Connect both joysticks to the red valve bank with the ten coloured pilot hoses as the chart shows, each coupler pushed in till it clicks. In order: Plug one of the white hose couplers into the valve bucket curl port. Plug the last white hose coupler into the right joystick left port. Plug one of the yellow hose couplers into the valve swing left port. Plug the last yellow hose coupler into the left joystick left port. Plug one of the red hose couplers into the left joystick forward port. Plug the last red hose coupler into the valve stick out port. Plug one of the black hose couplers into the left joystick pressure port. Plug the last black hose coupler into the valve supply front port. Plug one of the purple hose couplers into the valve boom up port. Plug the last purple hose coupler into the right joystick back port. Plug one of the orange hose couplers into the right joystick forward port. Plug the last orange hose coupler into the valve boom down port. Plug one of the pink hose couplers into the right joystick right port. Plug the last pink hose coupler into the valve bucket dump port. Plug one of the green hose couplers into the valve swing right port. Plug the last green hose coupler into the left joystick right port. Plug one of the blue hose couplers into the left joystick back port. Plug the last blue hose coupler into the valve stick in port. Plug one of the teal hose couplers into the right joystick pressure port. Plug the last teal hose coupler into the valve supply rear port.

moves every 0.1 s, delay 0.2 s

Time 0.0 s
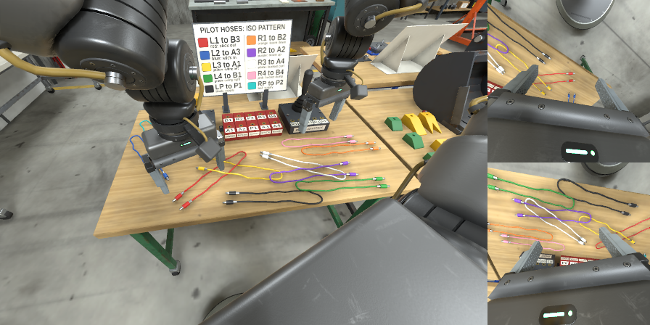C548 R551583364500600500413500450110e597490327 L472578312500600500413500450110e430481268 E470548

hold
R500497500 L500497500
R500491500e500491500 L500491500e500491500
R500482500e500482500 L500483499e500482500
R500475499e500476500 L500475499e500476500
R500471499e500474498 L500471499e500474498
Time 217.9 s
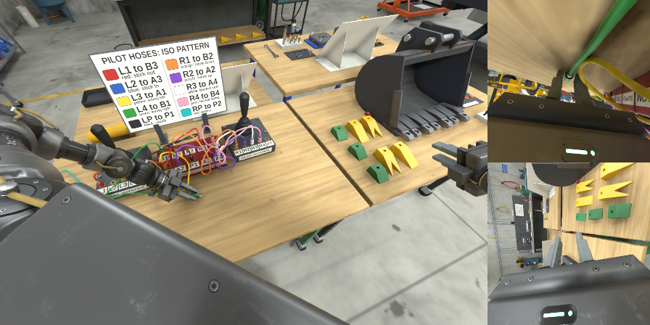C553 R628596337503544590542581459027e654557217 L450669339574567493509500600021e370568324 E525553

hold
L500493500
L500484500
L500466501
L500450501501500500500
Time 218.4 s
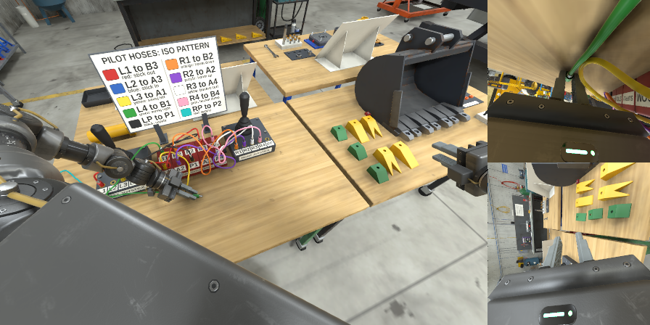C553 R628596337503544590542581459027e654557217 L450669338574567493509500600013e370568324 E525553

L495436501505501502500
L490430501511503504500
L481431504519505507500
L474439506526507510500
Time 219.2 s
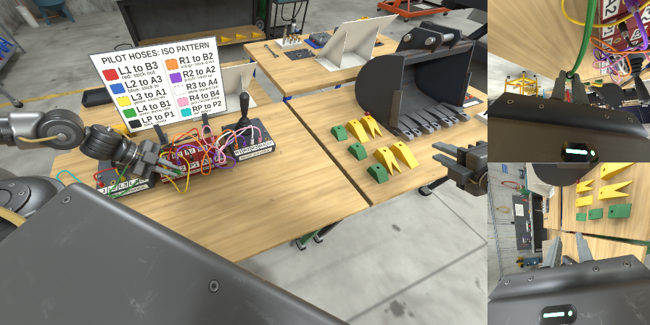C553 R628596337503544590542581459027e654557217 L440628341564576512519469593013e352548296 E525553

L460484509528510526500
L462489508525510527500
L473495505517507520500
L485498503508504511500
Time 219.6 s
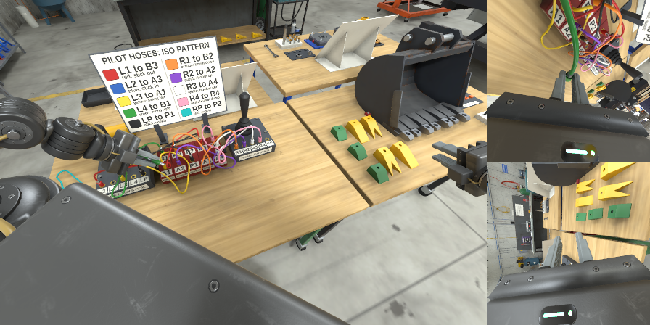C553 R628596337503544590542581459027e654557217 L425618344544582537544445571013e348545281 E525553

L493501502503502506500
L494502502502501505500
L495502501503501505500
L494501501503501504500e500494499
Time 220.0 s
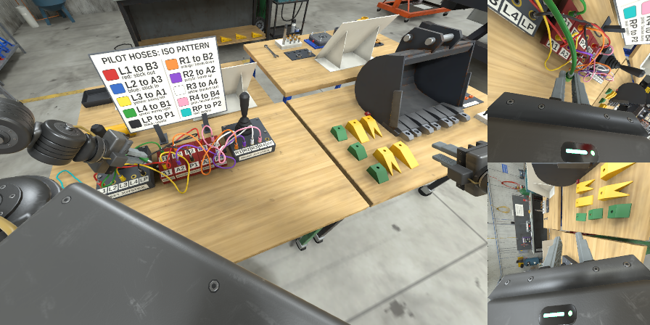C553 R628596337503544590542581459027e654557217 L417617345531583547560445558013e347544277 E525553

L495500500503502504500e501489501
L494501500502501504500e502482503
L494501500502501504500e504474506
L494500501503501504500e507466510
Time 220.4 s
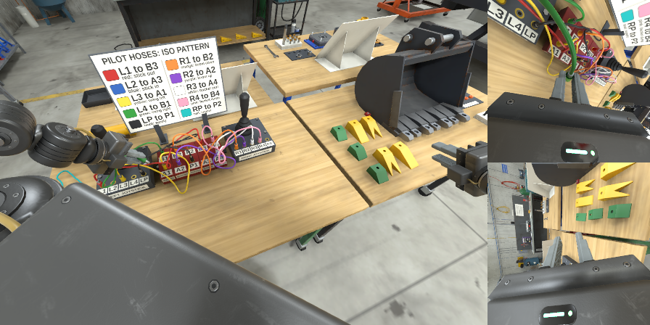C553 R628597337503544590542581459027e654557217 L415618345527583549564446555013e347542277 E525553

L495500501503502505500e509463514
L495501500503501504500e511460516
L494501500503501504500e516457522
L493500500503501504500e521456527
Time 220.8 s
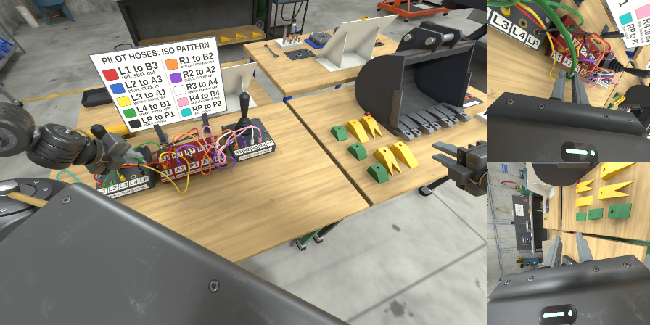C553 R628596337503544590542581459027e654557217 L413618345523583551568448553013e350530281 E525553

L493501502503502505500e525459535
L484507504505504514500e518480532
L471514505508507525500
L462521504509508533500
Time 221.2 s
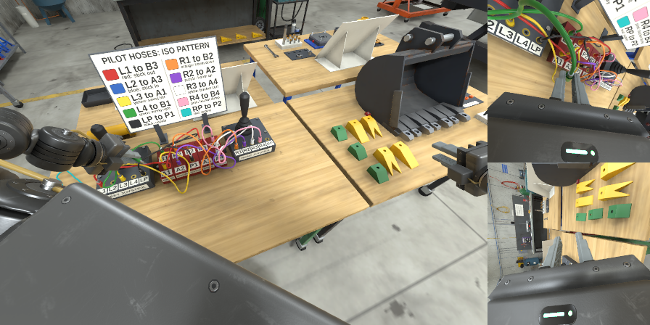C553 R628596337503544590542581459027e654557217 L411618346519582554572451549013e357514291 E525553

L458526503508507536500
L463534505504505532500
L470541508501504526500
L478547512500503517500
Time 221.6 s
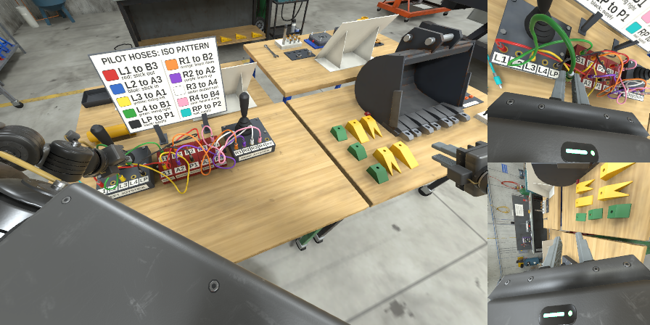C553 R628597337503544590542581459027e654557217 L398625348493578562590478537013e356522297 E525553

L486547513500501509500
L492539511
L496527508
L499514504
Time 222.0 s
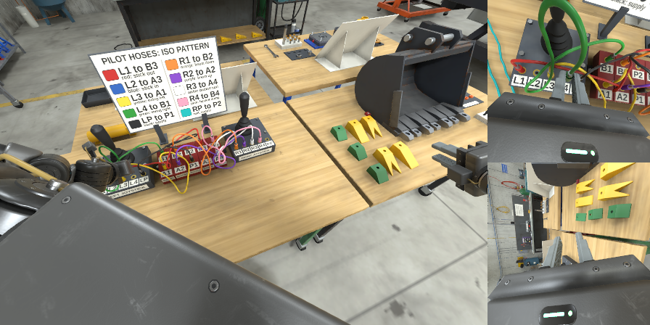C553 R628597337503544590542581459027e654557217 L388642352476574563594501534013e354542302 E525553

hold
hold
hold
hold
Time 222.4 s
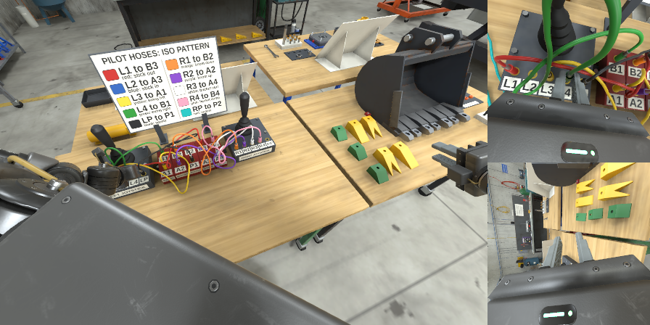C553 R628597337503544590542581459027e654557217 L388650354476573563594502534013e355549305 E525553

hold
L500503501502500500500
L500507501503499500500
L499510500
L499510500
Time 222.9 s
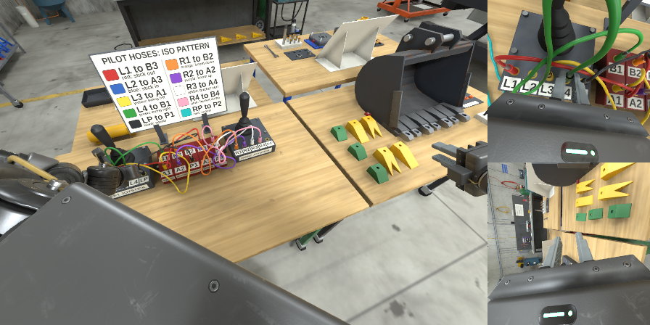C553 R628597337503544590542581459027e654557217 L388650354476573564594502534013e355549305 E525553

L499510500
L500511499
L500512499499500499500
L500512499498500499500
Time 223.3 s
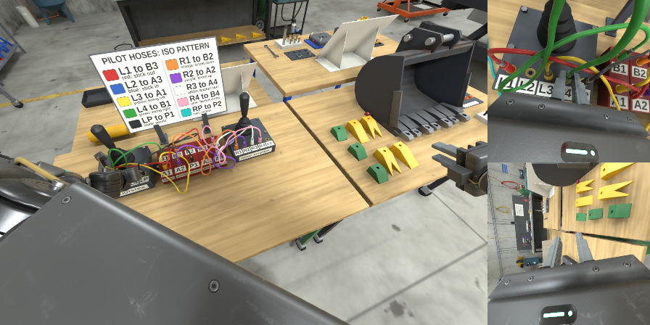C553 R628597337503544590542581459027e654557217 L387653354475572565594501535013e356554306 E525553

L500513500
L500515499497501499500
hold
L500510499
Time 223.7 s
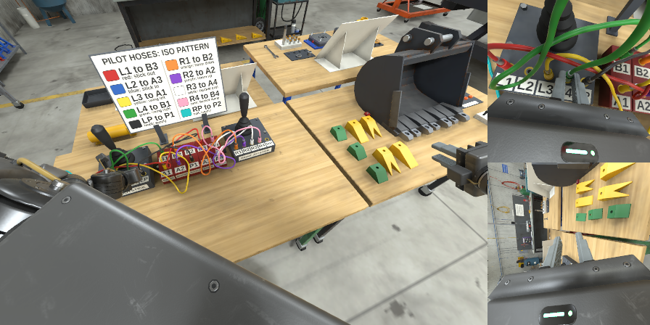C553 R628597337503544590542581459027e653557218 L387655355474571565594501535013e356556307 E525553

L500507499498500499500
L500503500499500500500
L500502500
hold
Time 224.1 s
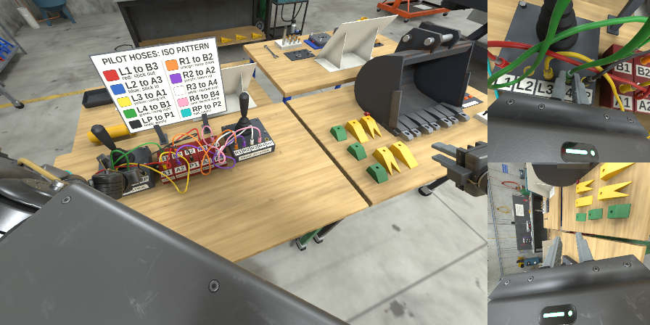C553 R628597337503544590542581459027e653557218 L387656355475571565594501535013e356557307 E525553

hold
hold
hold
L500501501500500500500
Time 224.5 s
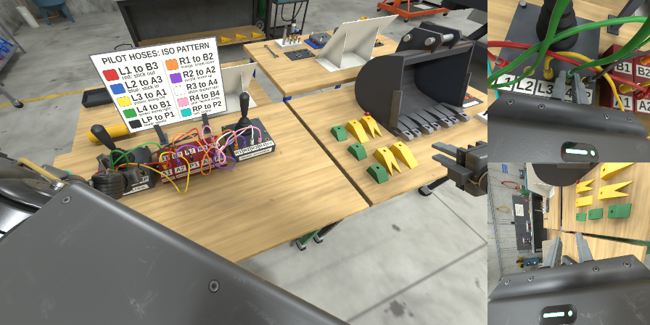C553 R628596337503544590542581459027e654557217 L387656354475572565594501535013e356557307 E525553

hold
hold
hold
L500501501500500500510
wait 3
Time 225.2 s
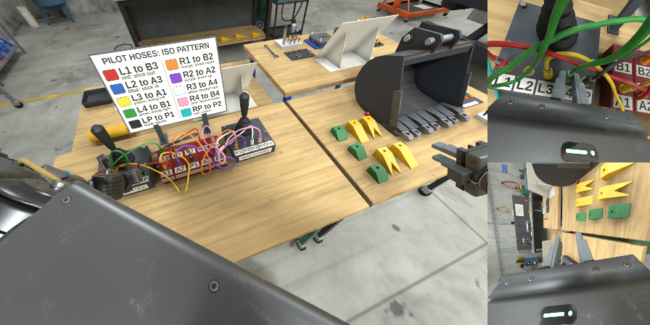C553 R628597337503544590542581459027e654557217 L387656354474571565594501535013e356557307 E525553

L500498498
L502493492
L503491489
L503493492
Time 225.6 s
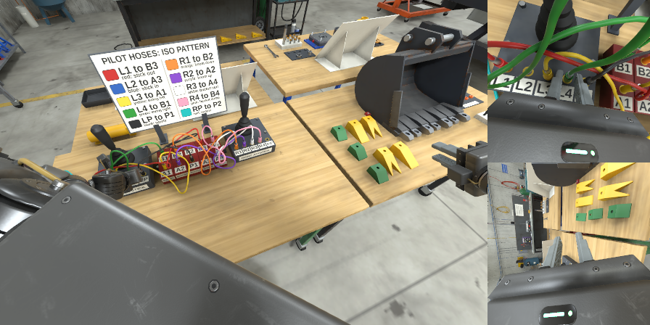C553 R628597337503544590542581459027e654557217 L387656354474571565594501535023e357557306 E525553

hold
L501500500500500499500
hold
L500500501
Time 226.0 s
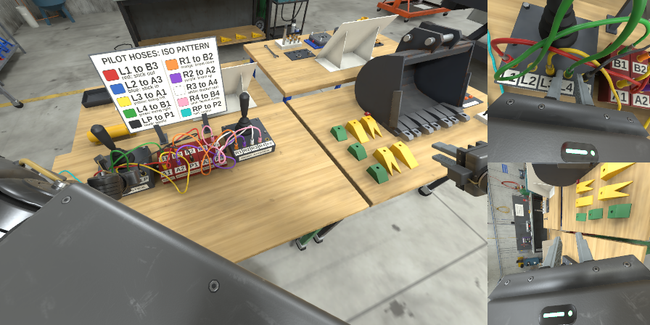C553 R628597337503544590542581459027e654557217 L388653351474571565594501535023e356556306 E525553

hold
L501496497500501500504
L505485489
L508474482
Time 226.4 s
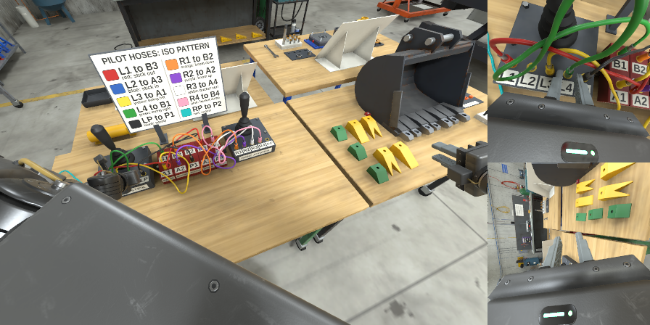C553 R628597337503544590542581459027e654557217 L388653352475572565594501535023e356556306 E525553

L507472481
L503479487
L500486494
L499488498500500500500
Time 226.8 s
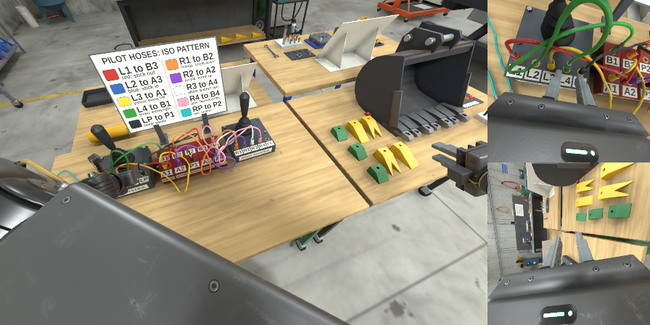C553 R628597337503544590542581459027e654557217 L391645346476572565594500534027e356555305 E525553

L500488498
L500487497
L501488496
L500487497500501500500
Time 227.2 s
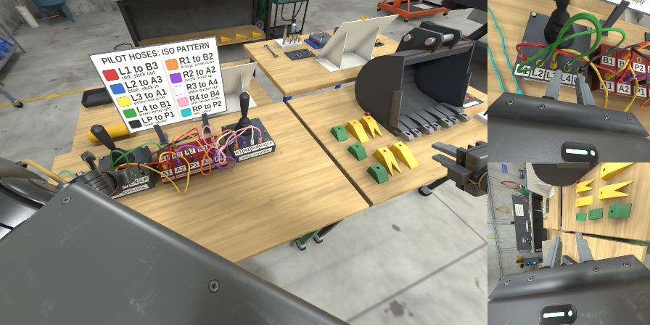C553 R628597337503544590542581459027e654557217 L391640344476572565594500534027e355554304 E525553

L501488497
L502489496500502498500e484476462
L500490492498504497500e483457451
L495488488497506495500
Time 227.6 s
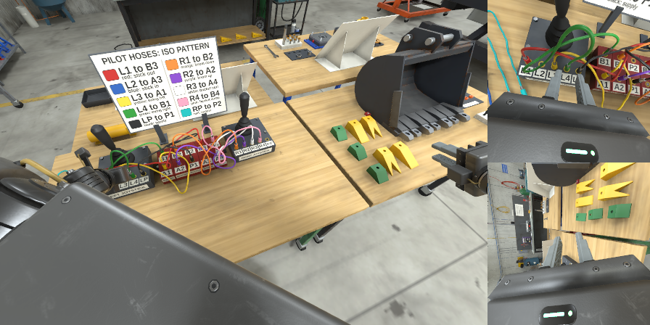C553 R628597337503544590542581459027e654557217 L391635343477572565594500534027e355551304 E525553

L490487478494506493500
L487497467488510490500
L488498465483513487500
L487500463477513485500
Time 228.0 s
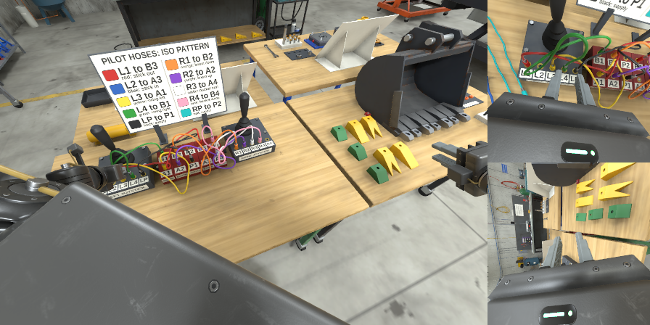C553 R628597337503544590542581459027e654557217 L391631341484574565596497527027e351535290 E525553

L486501462474510484500
L485502461471506484500
L485505462470502486500
L485508463469498487500
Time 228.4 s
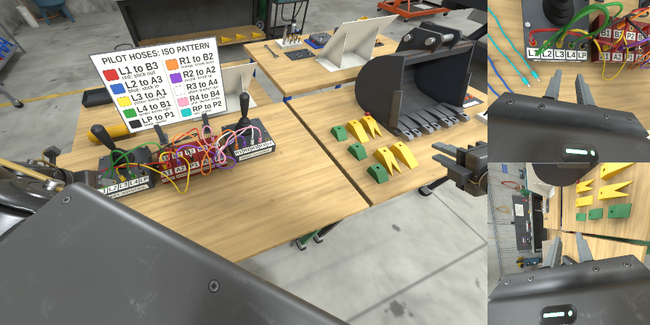C553 R628597337503544590542581459027e654557217 L386631327508589545598484514027e357510285 E525553

L486511465468495488500
L486513466468492489500
L486513467468489490500
L486512466467486491500
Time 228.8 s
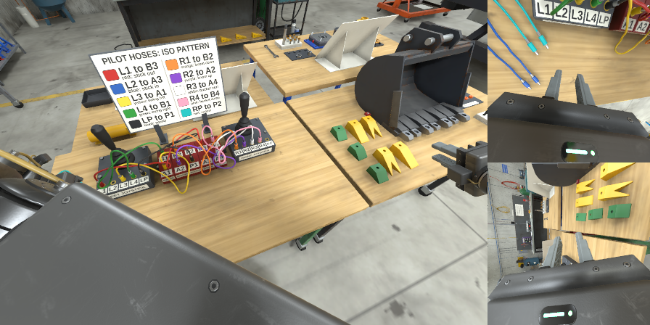C553 R628597337503544590542581459027e654557217 L381633315523596514594474521027e361505291 E525553

L487511467467484492500
L488512469468481493500
L489513471469480493500
L490518475473481494500
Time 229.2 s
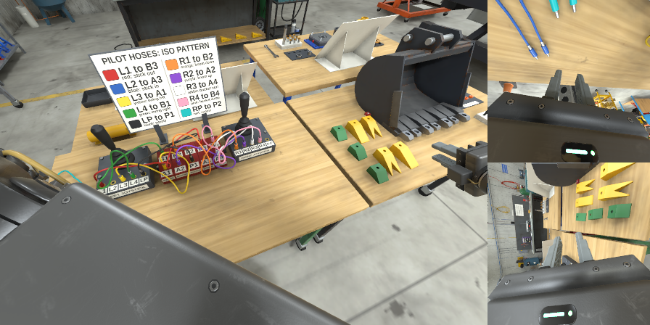C553 R628597337503544590542581459027e654557217 L376638302537590478585476547027e360514299 E525553

L492524479478483496500
L495533486485488498500
L497538492491493499500
L499534497
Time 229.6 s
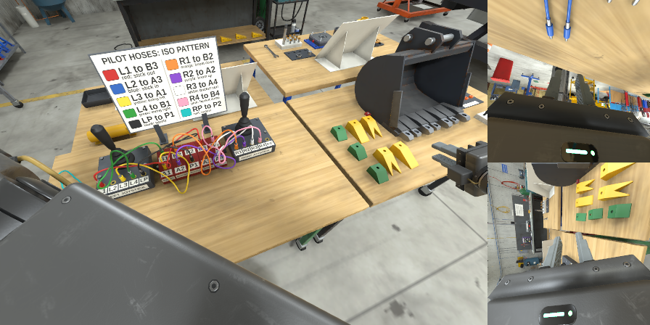C553 R628597337503544590542581459027e654557217 L372645290555571457566495575027e357531304 E525553

L500524499
L500512500
hold
hold
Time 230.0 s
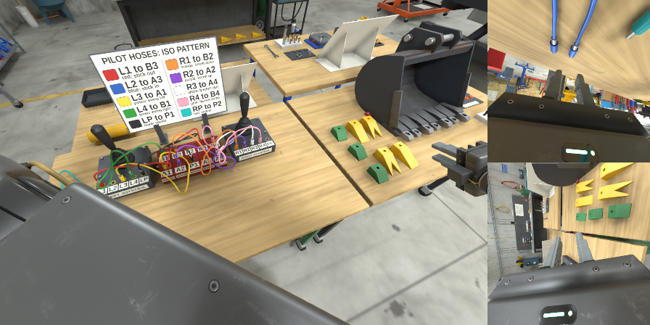C553 R628597337503544590542581459027e654557217 L371657288559567455561500579027e356546305 E525553

hold
hold
L500512501500501499500
L499522501500502499500
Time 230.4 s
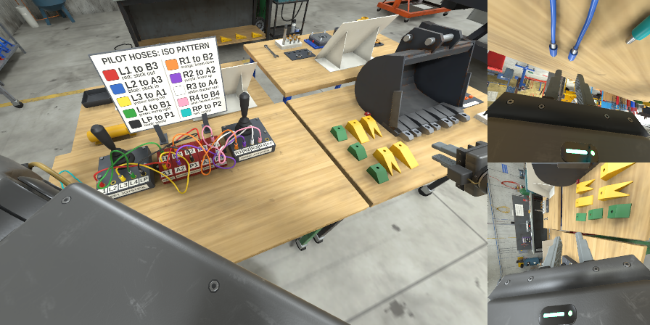C553 R628597337503544590542581459027e654557217 L371658289558567455561500579027e355547305 E525553

L500526500
L499523500
L500517500
L500511500
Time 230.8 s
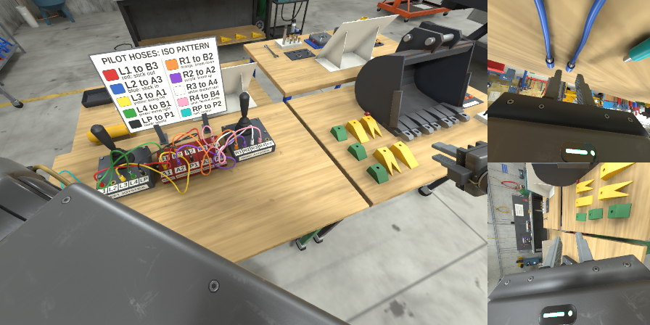C553 R628597337503544590542581459027e654557217 L371665289558567454562500578027e356554305 E525553

hold
hold
hold
L500501500500501500473
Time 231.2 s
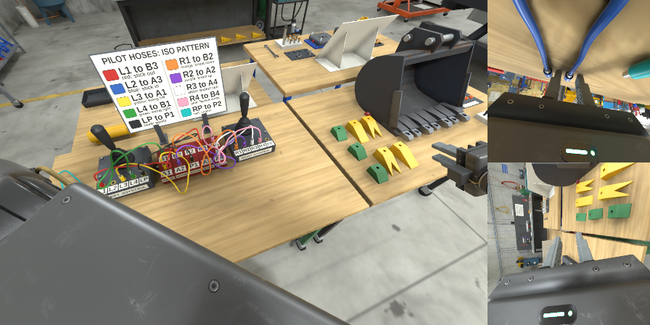C553 R628597337503544590542581459027e654557217 L371670289558567454562500578027e356560305 E525553

hold
hold
hold
hold
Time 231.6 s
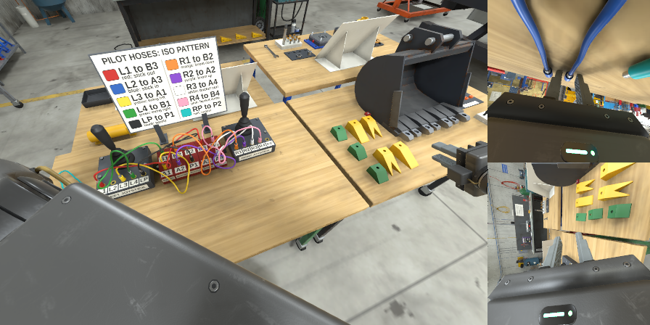C553 R628597337503544590542581459027e654557217 L371670289558567453563500578018e356560305 E525553

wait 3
L501494500
L501484500
L500467500
L500453500502501500500
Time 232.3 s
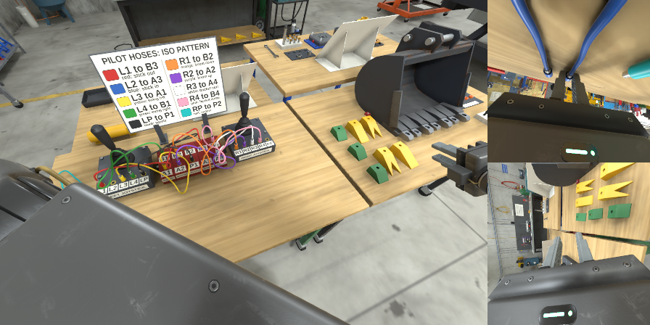C553 R628597337503544590542581459027e654557217 L371669289558567453563500578013e356559305 E525553

L499445503506504500500
L500445507511508501500
L500456515518513501500
L501469521525518502500
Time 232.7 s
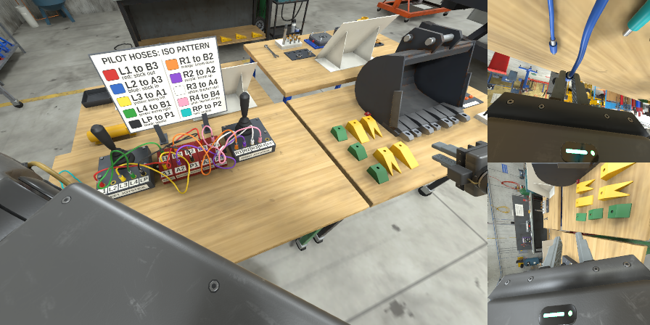C553 R628596337503544590542581459027e654557217 L371656289557568454564499577013e356541305 E525553

L502480528530520503500
L504485534532519505500
L505485539533517506500
L506482541532515507500
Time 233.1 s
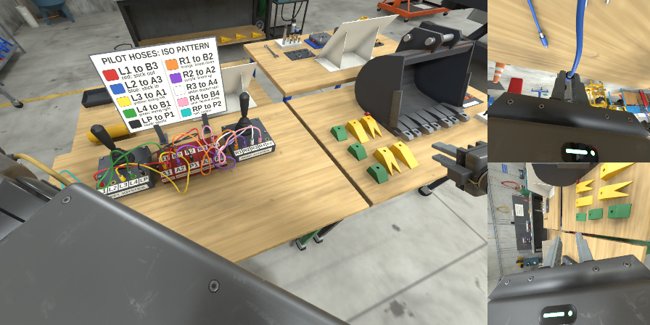C553 R628597337503544590542581459027e654557217 L371640297545582466580480557013e359520302 E525553

L507480542532513508500e504472474
L507480544532511509500
L506486543531508510500
L504492543530506512500
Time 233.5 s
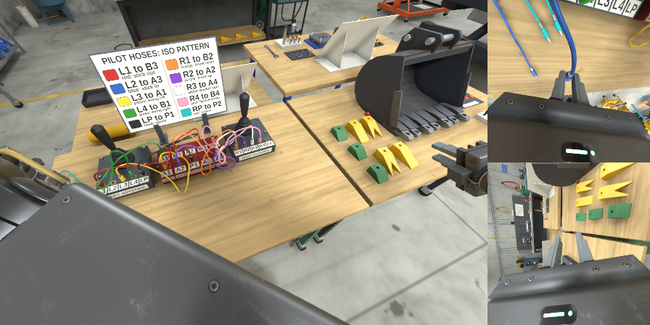C553 R628597337503544590542581459027e654557217 L373633312532595496592470527013e362506295 E525553

L502498541529503513500
L499502539528500514500
L496505533526496515500
L492508528524493515500
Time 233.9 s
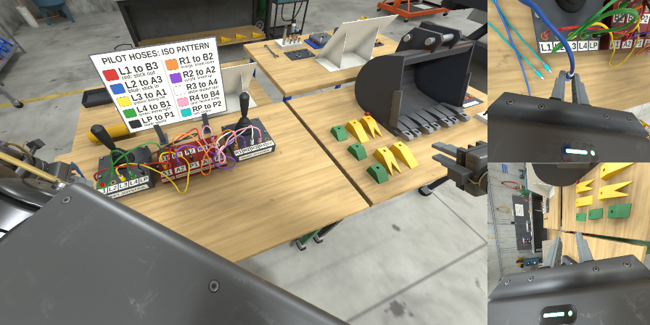C553 R628596337503544590542581459027e654557217 L375629329518593532597478507013e360505287 E525553

L490517522519492513500
L490528519513492511500
L492538517508495507500
L495542516504497504500
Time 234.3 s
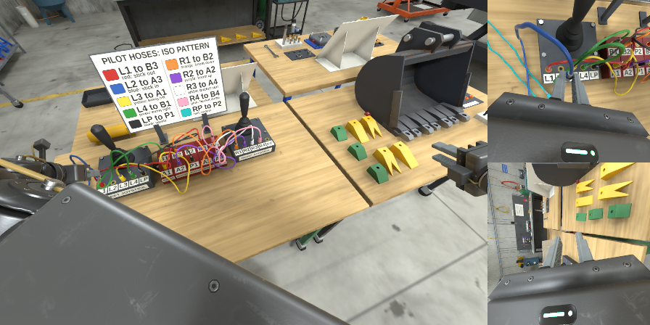C553 R628596337503544590542581459027e654557217 L372632340498580560599495510013e354517286 E525553

L497536512
L499525507
L499515501
hold
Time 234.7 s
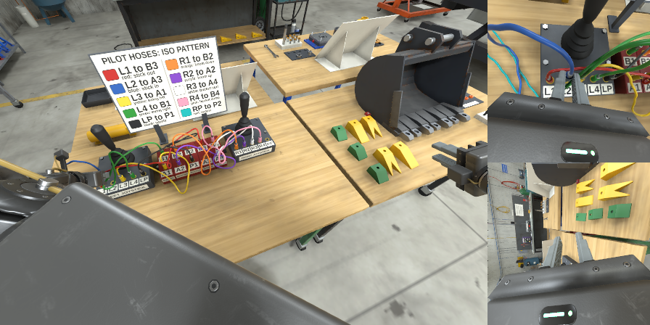C553 R628597337503544590542581459027e654557217 L370646347490574566599501514013e352535294 E525553

hold
hold
hold
hold
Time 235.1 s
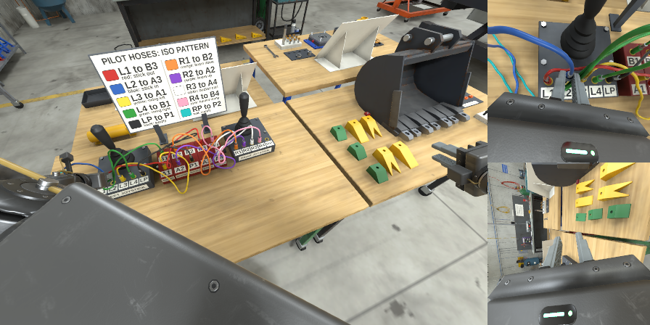C553 R628597337503544590542581459027e653557217 L370648348489574567599501515013e352538296 E525553

L499500498
L499495498
L500491497
L502491495
